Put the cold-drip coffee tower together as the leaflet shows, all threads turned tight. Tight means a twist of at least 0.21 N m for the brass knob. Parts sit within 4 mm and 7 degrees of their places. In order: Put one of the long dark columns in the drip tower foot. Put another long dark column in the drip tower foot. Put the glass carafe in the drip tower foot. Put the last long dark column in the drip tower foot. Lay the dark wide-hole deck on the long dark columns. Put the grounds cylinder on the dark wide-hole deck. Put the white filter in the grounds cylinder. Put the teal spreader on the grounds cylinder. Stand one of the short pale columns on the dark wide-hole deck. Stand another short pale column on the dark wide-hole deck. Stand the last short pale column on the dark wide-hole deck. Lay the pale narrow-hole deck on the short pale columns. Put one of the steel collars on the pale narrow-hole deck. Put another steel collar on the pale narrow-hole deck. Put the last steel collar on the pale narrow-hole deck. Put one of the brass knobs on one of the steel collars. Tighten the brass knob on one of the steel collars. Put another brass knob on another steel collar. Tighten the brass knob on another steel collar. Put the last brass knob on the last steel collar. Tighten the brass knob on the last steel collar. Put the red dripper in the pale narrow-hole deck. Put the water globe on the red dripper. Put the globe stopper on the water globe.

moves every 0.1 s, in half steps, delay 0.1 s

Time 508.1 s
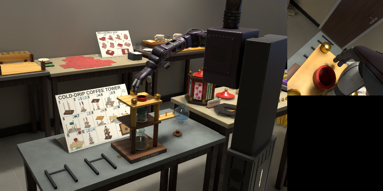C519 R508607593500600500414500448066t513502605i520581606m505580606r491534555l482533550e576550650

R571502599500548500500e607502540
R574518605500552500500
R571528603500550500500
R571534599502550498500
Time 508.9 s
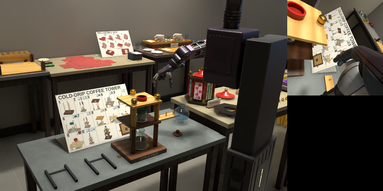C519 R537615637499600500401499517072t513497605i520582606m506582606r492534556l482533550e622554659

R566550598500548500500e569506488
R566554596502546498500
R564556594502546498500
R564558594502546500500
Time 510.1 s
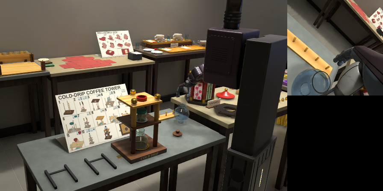C519 R570649684500600500443500582072t513497605i520582606m506582606r492534556l482533550e635564655

R500502498
hold
hold
hold
R500522498t500505500i500497500m500496500
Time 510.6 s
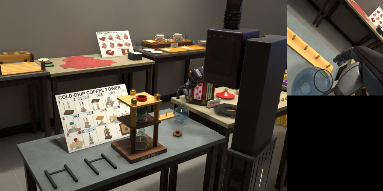C519 R570650684500600500443500582072t513497605i520582606m506582606r492534556l482533550e635564655

R500542498
R500550498m500495500
R500540498t500504500i500498500m500495500
R500522498t499504500i500498500m500495500
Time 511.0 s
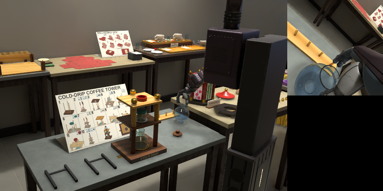C519 R570659684500600500443500582062t513502605i520578606m506576606r492534556l482533550e632569654

R500508498t500504500i500498500m500495500
Rt500504500i500498500m500495500
Rt500504500i500498500m500495500
Rt500504500i500498500m500495500
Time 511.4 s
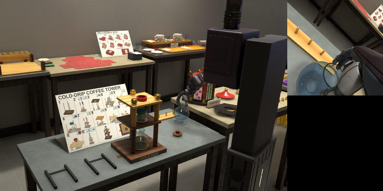C519 R570660684500600500443500582053t513507605i520576606m506570606r492534556l482533550e631570654

R500498498t500504500i500498500m500495500
Rt500504500i500498500m500497500
Rt500499500i500498500m500500499
Ri500498500
Ri500498500
Ri500497500
hold
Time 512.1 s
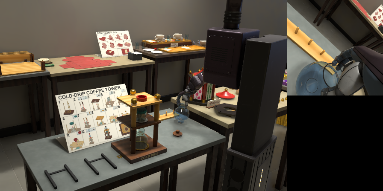C519 R570660684500600500443500582049t513508605i519570606m506568605r492534556l482533550e632570654

Ri500497500
Ri500497500
Ri500496500
hold
Rt500501500i500500499
Rt500509499i500497499m500496500r500500499l500500499
Rt501517498i500493499m499493499r500500497l500500498
Rt501522497i499489499m499490498l501500498
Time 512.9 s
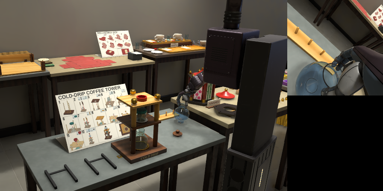C519 R570660684500600501443500582045t513510604i520568605m506567605r492534555l482533550e632570654

Rt501520497l501500498
Rt501521496i499487498m500488497r500500498l501501498
Rr500500498
Rr500500498l500500498
Rm500489498r500500498l500500498
hold
Rt502522496r500500498l500500498
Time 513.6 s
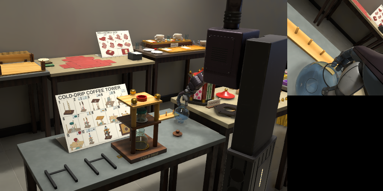C519 R570660684500600501443500582043t512511604i520566605m505566605r492534550l482534545e632570654

hold
R500484498
R497456496r500501499l500501499
R492422489500498500500
R483394475500492500500
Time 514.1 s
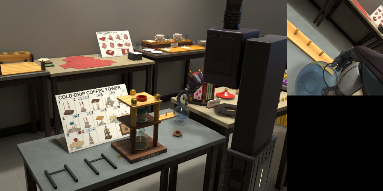C519 R569655684500600501443499582043t513511604i520566605m505566605r492534548l482534543e635566654

R472384458500486500500
R461384442500482500500r499501499
R453392433500480500500e509460504
R448398426498476500500e497466507
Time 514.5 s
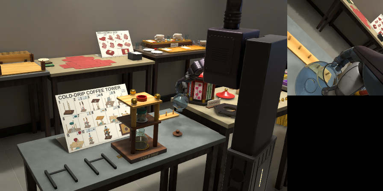C519 R565635677500600501436499577043t513511604i520566605m505566605r492535548l482535543e639559655

R443402419498474500500e485474509
R442410415500472500500e474480511
R439412411500472500500e460482513
R439418409500472500500e448478515
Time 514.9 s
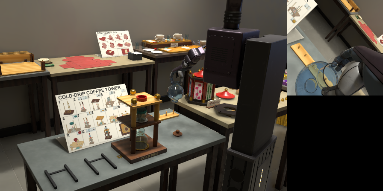C519 R554615661499600500424499565043t513511604i520566605m505566605r491535547l482535543e636553656

R436420406498470500500
R434424404500470498500
R434428404500470498500
R432430403500468500500
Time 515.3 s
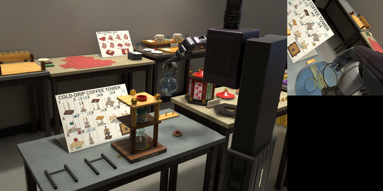C519 R540597641500600501411500546043t513511604i520566605m505566605r491535547l482535543e619547660

R431434401498468500500
R431438399498468500500
R431442397500468500500e397414480
R430444395500466500500e397412470
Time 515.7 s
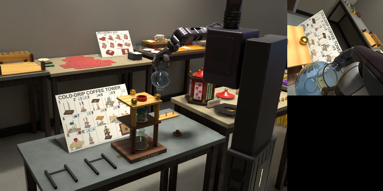C519 R526585621500600500403500525043t513511604i520566605m505566605r491535547l482535543e597539659

R431450397500468500500e401432461
R431462397498468500500e405472458
R437480408498470502500e415484456
R447500422498476502500
